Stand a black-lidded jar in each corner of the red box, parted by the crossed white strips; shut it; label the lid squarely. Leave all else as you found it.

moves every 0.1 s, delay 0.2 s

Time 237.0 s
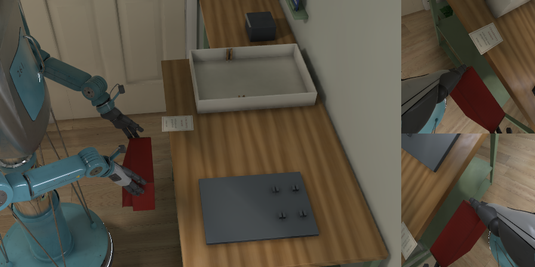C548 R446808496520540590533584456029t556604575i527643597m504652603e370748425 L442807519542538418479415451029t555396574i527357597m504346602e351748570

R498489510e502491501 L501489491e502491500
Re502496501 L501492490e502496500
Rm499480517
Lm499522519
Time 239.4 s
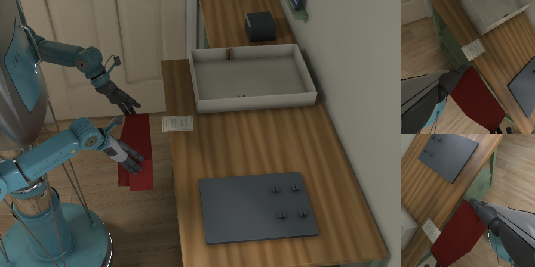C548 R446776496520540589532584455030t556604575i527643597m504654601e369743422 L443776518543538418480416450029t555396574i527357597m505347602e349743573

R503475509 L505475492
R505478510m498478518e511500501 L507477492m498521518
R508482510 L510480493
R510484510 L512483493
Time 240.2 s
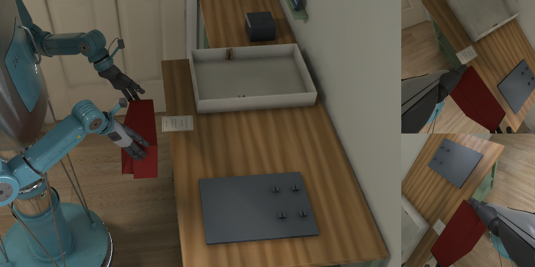C548 R452763497520540589532584455030t556604575i527643597m504653602e379742424 L449763519543538418480415451029t555396574i527357597m504346601e358743573

R505494509 L506494492
R502495509m498478519 L504494492m499523520
hold
L501496491
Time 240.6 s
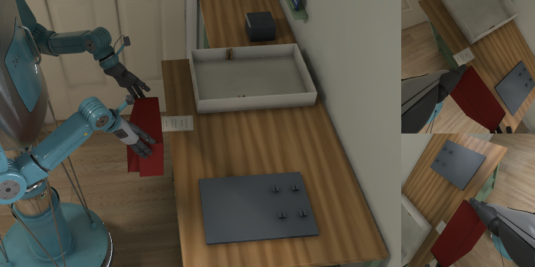C548 R456762498520540590532584456030t556604575i527643597m504654601e381742425 L452761520543538418480415451030t555396574i527356597m504346601e361742573

hold
hold
Rm498477520
hold
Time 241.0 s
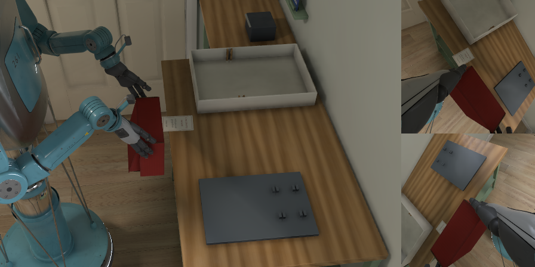C548 R456761498520540590532584456030t556604575i527643597m504654601e382742425 L452761520543538418480415451030t555396574i527356597m504346601e362742573

Lm499524520 B503500500
B513500500
B528501501
B541501501
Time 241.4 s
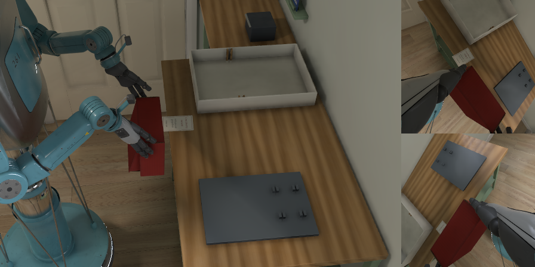C548 R457761498520540589532584456030t556604575i527643597m504654601e384742426 L454761520543538418480416450030t555396574i527356597m504346601e364742573

R502499509m499476520 B552501502
B558501502
Lm500525520 B560501502
B559501501
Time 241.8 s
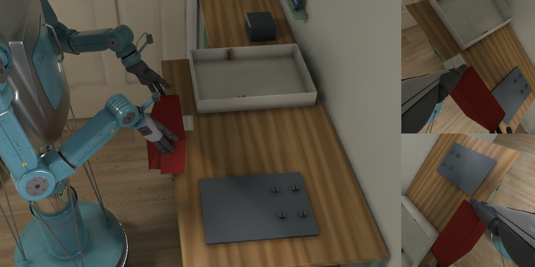C548 R479761502520540590532584456030t556604575i527643597m505654602e405742429 L475761524543538418480416450030t555396574i527356597m504346601e384742576

B554501501
B545501501
B532501501
Rm498476520 B518500501
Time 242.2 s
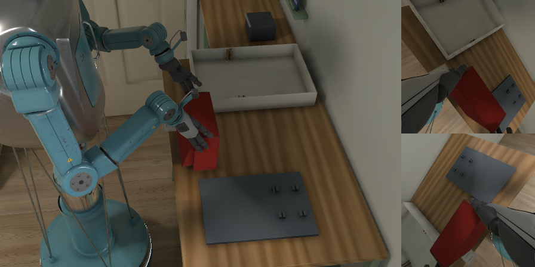C548 R503762506519540590532584456030t556604575i527643597m505654602e428742432 L499761528543538418480416450029t555396574i527357597m505347602e407742580

Lm498523519
Rm498475520
hold
Rm497475519 Lm498523519
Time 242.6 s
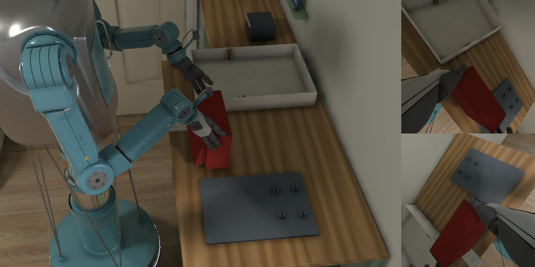C548 R507761506519540590532584456030t556604575i527643597m505654602e433742433 L503761529544538418480416450029t555396574i527357597m505347602e412742580

hold
hold
Rm498476519
hold
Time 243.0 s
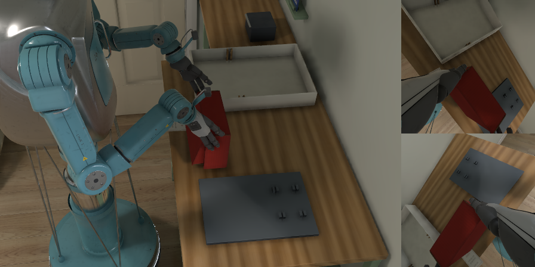C548 R507762506519540590532584456029t556604575i527643597m504652603e433742433 L503761529544538419480416450029t555396574i527357597m504346602e411742580

hold
hold
hold
hold
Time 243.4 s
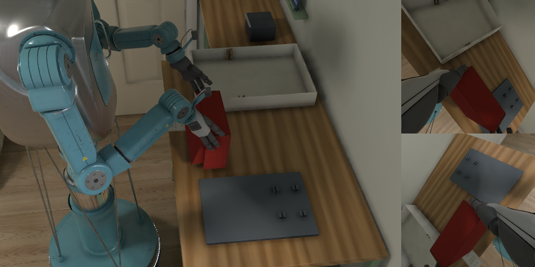C548 R507762506519540590532584456029t556604575i527643597m504653602e433742433 L503761529544538419480416450029t555396574i527357597m504346602e412742580

hold
hold
hold
hold
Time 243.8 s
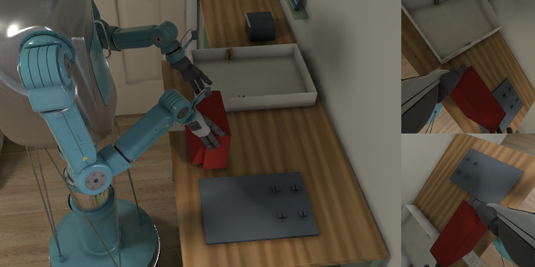C548 R507762506519540590532584456029t556604575i527643597m504653602e433742433 L503761529544538419480416450029t555396574i527357597m504346602e412742580

R497498509 L499497490m498524520
R496500508m499476520 L498499490
R494502508 L496501488495502498500
R492503507505499499500m499477520 L495503487496501498500m499524520
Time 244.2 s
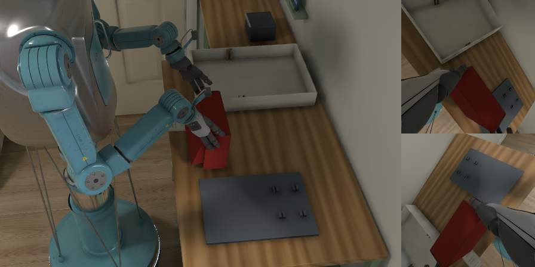C548 R507762506519540590532584456029t556604575i527643597m504653602e433742433 L503761529544538419480416450029t555396574i527357597m504346602e411742580

R490505506 L494504486496501498500
R490507506 L493505486496501498500
R491507506505499500500m498478519 L493506487496501498500
R492507507 L495506488
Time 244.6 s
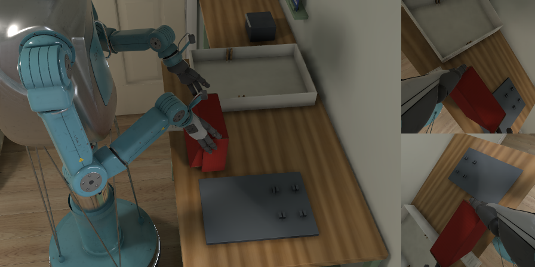C548 R504765505520540589533583455030t556604575i527643597m505654602e429743432 L500764527544539419480417448029t555396574i527357597m504346602e408743579

R496505508505499501500 L498505489495501500500m500524520e499500500
R500503508505499503500m497478518 L502503490495501501500e506499503
R505499509505499505500 L507500491495501503500m500525520e513498504
R508498509504499506500 L510497492494501504500e517497504
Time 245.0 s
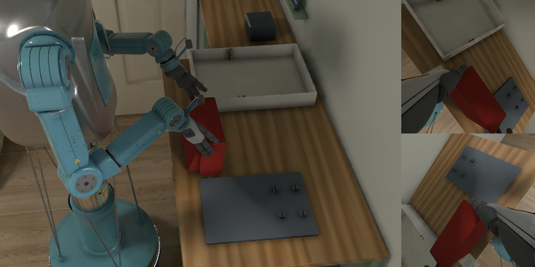C548 R503768505520541589532583455030t556604575i527643597m505654602e428743432 L499768526545540420481417448029t555396574i527357597m504346602e408743579

R510496510504500506500m498477519 L512495493494501505500e519497501
R510495510505500507500m498477519 L512494494494501505500e519497498
R510494510505500508500e520497506 L513493494494500506500
R511494510505499508500e522495504 L513493493494500506500m498523518
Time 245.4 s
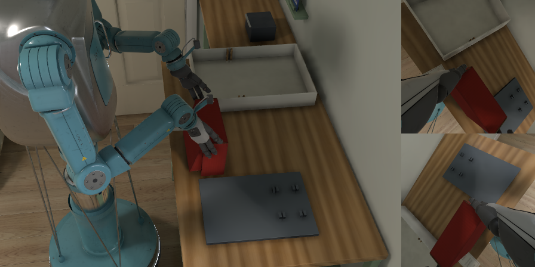C548 R508768505518544588524585453030t556604575i527643597m504653602e434742434 L504768527542543420488415449029t555396574i527357597m505347603e415742581

R511495510505499507500e522494503 L513494493494500506500
R511495510505500507500e521494503 L513494493494500506500e520494500
R511496509504501508500 L513494494493500506500e522492503
R511496509504500508500 L514494494493500506500m497522518e521492503
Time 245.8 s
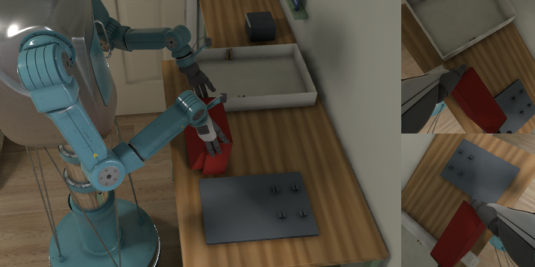C548 R513767506514546588516587452030t556604575i527643597m505653602e444739435 L508767527539545420498413450029t555396574i527357597m505348603e424740580

R511496510505500507500 L514496494494500506500m497522518e520492501
R511496510505501507500m496478518e518492506 L513496494494500506500e520491500
R511497510504501507500e520490504 L513496494494500506500m496521518e519491500
R512497509504501508500e520490504 L514496494494499506500e519491499
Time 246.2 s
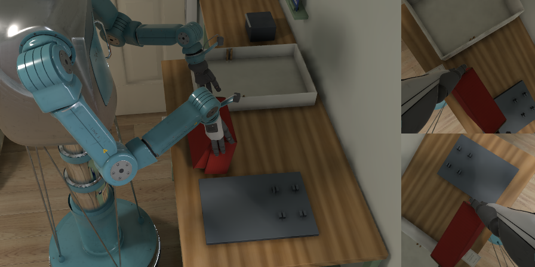C548 R518766506511548587506587452030t556604575i527643597m505653602e451736437 L514766529535547419507413452029t555396574i527357597m506347603e433736582

R511498509504501508500e519490506 L514496494495499506500m496521518
R511497509504501508500e518489507 L514496494495499506500
R511498509504501507500e517489507 L513497494494499506500m496521517
R512498509504501507500m495479517e517489508 L513498494494499506500
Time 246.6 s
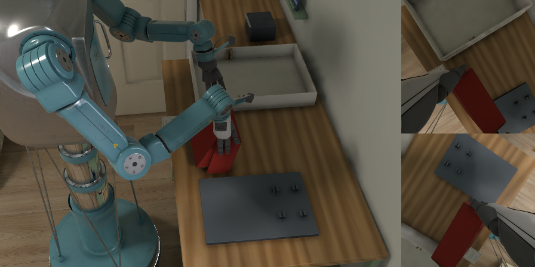C548 R523766507507550586497587450029t556604575i527643597m505652603e460732439 L519766530532549419516413453029t555396574i527357597m505347603e441732582

R512499509504502507500e515490510 L513498494495499506500
R511499509504502507500m495480517 L514498494495498505500m496520516
R511499509503502507500 L514498494495498505500m495519515
R511499509503502507500 L513498494495498506500
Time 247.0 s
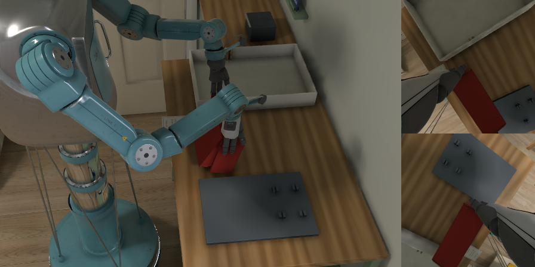C548 R528767507504551586488586450029t556604575i527643597m505652603e467727442 L524767531528551419524414455028t555396574i527357597m505348604e447727579

R511500510504503506500 L513498495495498505500m495518515
R511500509504503505500 L514499494495498504500m495518515
R511499509504502504500m494481516 L514499494495498503500
R511499509503502503500m494482515 L513499493495498502500m495517515
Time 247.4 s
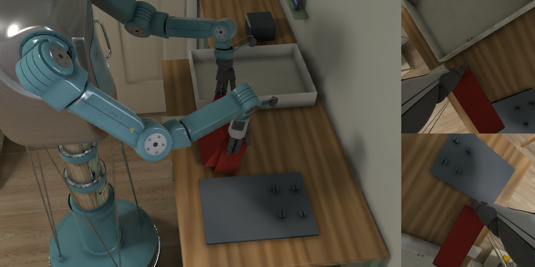C548 R533768508501552585481584449029t556604575i527643597m505652603e472722446 L529767532525552418532416456028t555396574i527357597m505348603e454722576

R510500509504502503500 L512499493496498501500m494517514
R508500509504501502500 L510499494496498501500
R506499509 L508498493m494517515
R504500509m496483514 L506498493
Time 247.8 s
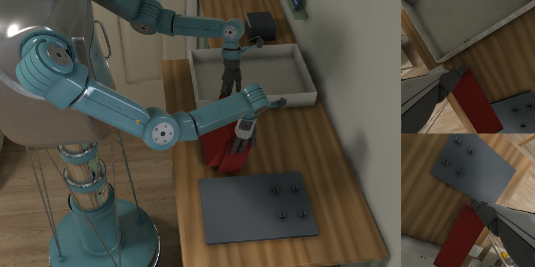C548 R537769508499552585478583449029t556604575i527643597m503652603e477717451 L534768532524552418534416457029t555396574i527357597m504348603e459718574

Rm497483514
Rm498484514 Lm496517515
R500499508m499484514
Rm500484514 Lm497517515
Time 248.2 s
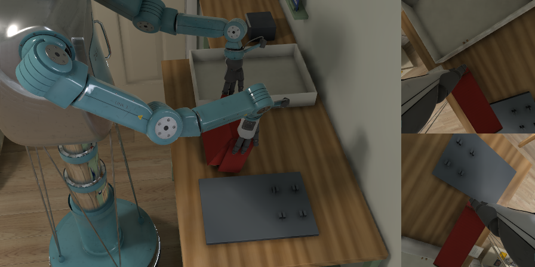C548 R539769509499553585478583448029t556604575i527643597m502652603e478715452 L535768532524552418535417457029t555396574i527357597m503347602e460716573

Rm500485514
Rm500485514 L501499492
R500500508m500485514 L502500492m498516515
R501501507m500485514 L503500492
R503501508m500485514 L504500492496499499500
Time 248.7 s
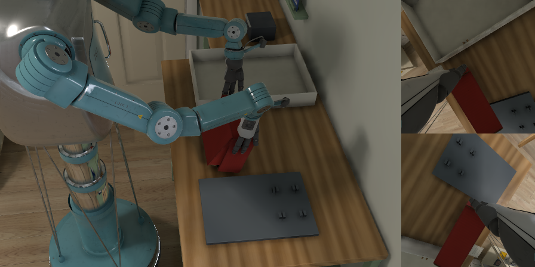C548 R539769509499553585478583448030t556604575i527643597m503653602e478715452 L535768532524552418535417457029t555396574i527357597m503347602e460716573

R505501508505502499500m501485514 L506500493m498517515
R507500508505502498500 L508499493496499498500
R507500508505501497500 L509499493496499497500m499516514
R508500509505501496500 L510498493495499495500
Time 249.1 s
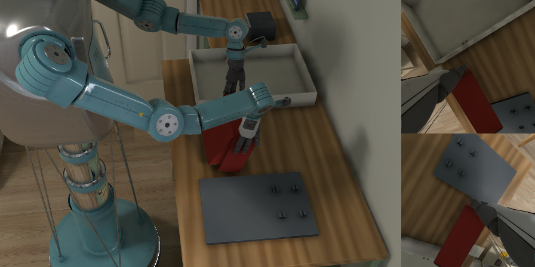C548 R540768509500553585478583448029t556604575i527643597m503653603e479713453 L536768532524553419535417456029t555396574i527357597m503347603e462714572

R509500508506501495500m501485513 L510498493495499494500
R508500508506501494500 L510498494496498493500
R508500508506501493500 L509499493496498492500
R508500509506501491500 L509499493496499490500
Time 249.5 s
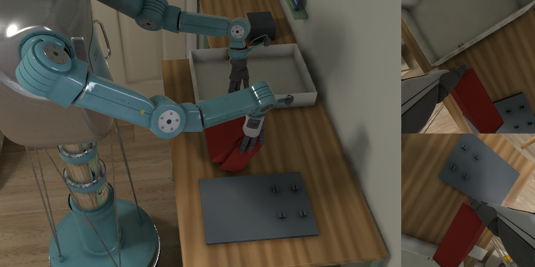C548 R544768510503552585484584449029t556604575i527643597m505652603e480712454 L541767533528552419528415456029t555396574i527357597m505347602e463713571

R507500508507501490500 L508500493496499489500
R506501508507500489500 L507500493496499489500m496515514
R504501508506500491500m498486513 L506500493496499491500
R503500507506501493500 L504500493496499493500m495515514
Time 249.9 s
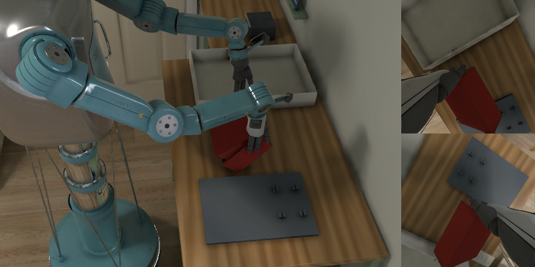C548 R547768510509550586494587450029t556604575i527643597m506652603e478715452 L544767533534549420518413454029t555396574i527357597m506347602e460716573

R502500507506501496500m497487513 L502500493496499495500
Rm497487513 Lm495515514
Rm497487512 Lm494515514
Rm497487512
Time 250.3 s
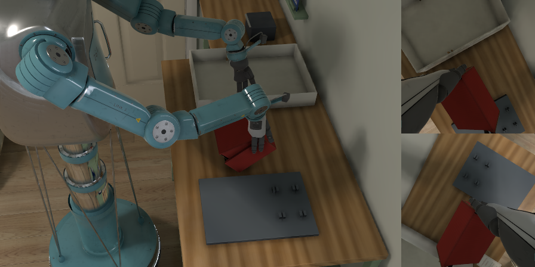C548 R549768510512548587500588452030t556604575i527643597m506653602e476717451 L545767533537547420512412454029t555396574i527357597m506347602e458718574

hold
Rm497487512 Lm494516514
R499501507504500499500 L501500493
R500501507504500498500m497487512 L502500493495500498500
R502503507505500497500 L504501492495500497500
R504504507505500496500 L505503493496499495500m494515514
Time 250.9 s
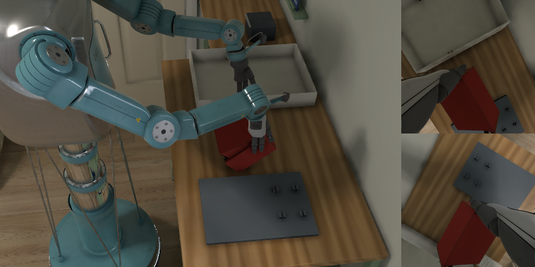C548 R549768511513548587501587451030t556604575i527643597m505653602e476717451 L545767534537547420511412454029t555396574i527357597m505347602e458718574

R505505507505500495500 L507504493496499494500
R505506507505500494500 L507505493496500494500
R505507507506500494500m497488512 L506507493496500494500
R503508507506500494500 L504507493496500494500
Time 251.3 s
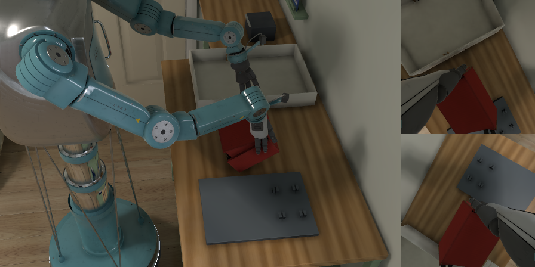C548 R552770511516546587508588453029t556604575i527643597m505653602e476718451 L548769534540545420504412453029t555396574i527357597m504347602e458719573

R501509506505501495500 L501508492496499494500
R498509506505501496500m496488512 L499508492496499494500
R495509506505500496500m496488511 L498508492496499495500
R494509506505500496500m495487512 L497509493496500496500
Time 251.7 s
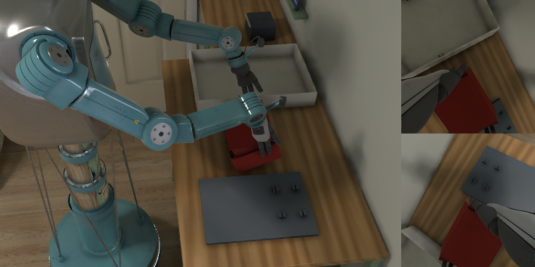C548 R553773511519543588514588454030t556604575i527643597m506654601e474720451 L549772534544543421498412452029t555396574i527357597m503346602e456721573

R493509505504500497500m495487512 L495508492496500496500
R493509505504500497500m494486513 L494508492496500496500m497515514
R492508506505500497500 L494507492496500496500
R491507506505500498500 L493507492496500496500
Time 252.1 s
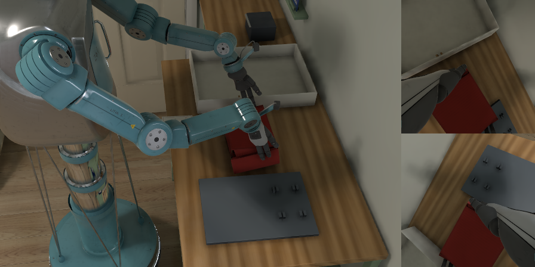C548 R551777511522541588520587455030t556604575i527643597m505654601e470724449 L547777533546540421493413451029t555396574i527357597m503347602e452724573

R490506506505500498500 L493505492496500497500
R490504506m495486514 L492504492496500498500m498515514
R489503506 L492501492496500498500
R489501505504500500500m496485514 L491500492e490507505
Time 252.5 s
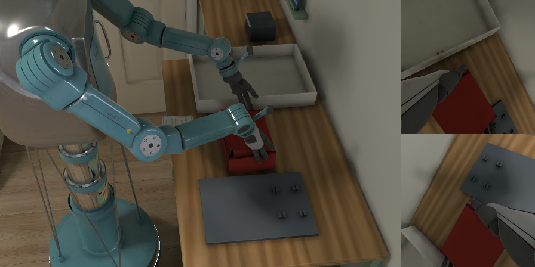C548 R549780510523540589523587455030t556604575i527643597m504655600e466727447 L545779533547539421490413451029t555396574i527357597m503347602e449728574

R489500505m496484515e492506493 L491499492m498515513
R490499506 L492498492
R492499506 L494498492
R494499506 L496498492
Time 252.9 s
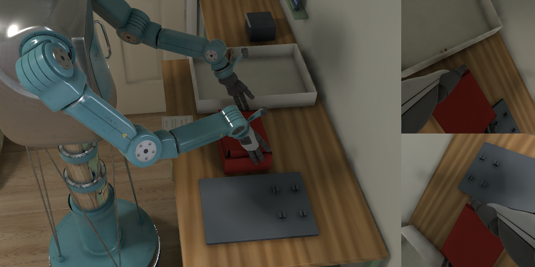C548 R545780510524540589523586455030t556604575i527643597m504654602e464729445 L541780533548539421490413451029t555396574i527357597m504347602e445730576

R496499507 L498498493496501499500
R497499507 Lm497515514
L500498493
Lm497515514
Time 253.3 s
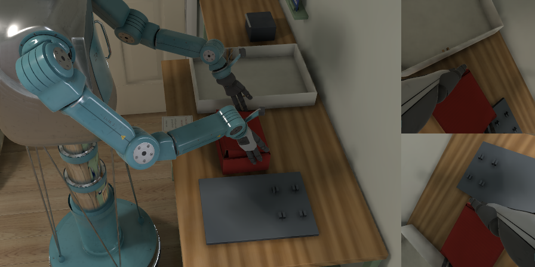C548 R544780510523540589524586455030t556604575i527643597m504654602e463730444 L540780533548539421490413451029t555396574i527357597m504347602e444730576

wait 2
R497500507
R498500506m496484514 L500499494
R498501505 L500500495
R498501504 L499500496m497514513
R498500503 L499499498
R498499502m496486513 L499499499
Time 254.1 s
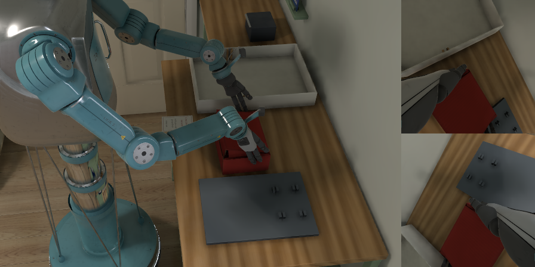C548 R544781509523540589523586455029t556604575i527643597m504652603e463730444 L540780533548539421489413451029t555396574i527357597m504348603e444730576

R499499500m496488511 L499499500m497512511
R499499499 L499498501
R498499498 L498498503m497510509
R498498497 L498497504m498509508
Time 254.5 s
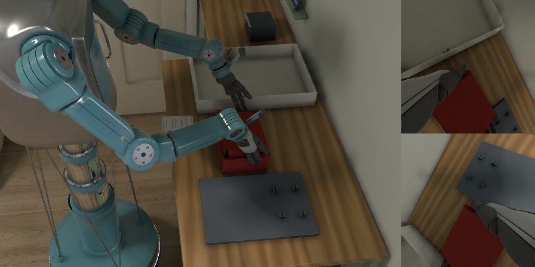C548 R544781508523539589523587456028t556604575i527643597m503649606e463730443 L540780534548538421489413452027t555396574i527357597m504351606e443731577

R497497495502499500500 L497496504498501499500m499505505
R496495494m499493506 L494494504499501499500m500503503
R493494494501498500500m500495504 L491494503500501499500m501501501
R488493494501498499500m500498502 L486493502500502499500m501500499
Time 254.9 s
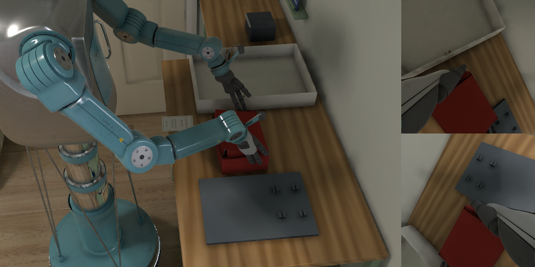C548 R544780506523538590524587457025t556604575i527643597m501644611e462731440 L539779536547537420488412453025t555396574i527357597m502354610e442731580

R484492495501497498500m501500500 L482492500500502498500m501497497
R480491496501497498500m501502498 L479491498500502498500m501493493
R479490496500497498500m502507494 L478491496500501497500m501493493
R478490495500497497500m502509491 L477490495500501497500m501495495
